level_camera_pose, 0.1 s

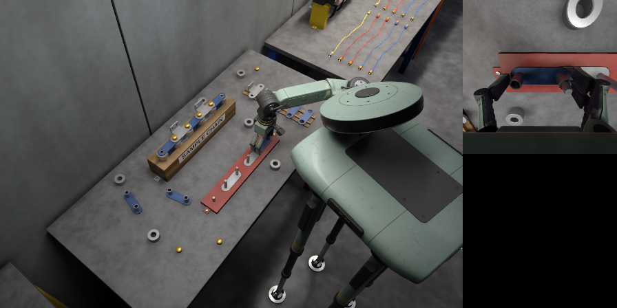R 132 1227 933, 0 100 0, -61 0 -80, 104. Base. Camera 1259, 0 81 58, 100 0 0
R533807483500600500439500420104 B500500500

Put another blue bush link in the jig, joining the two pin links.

R533804483
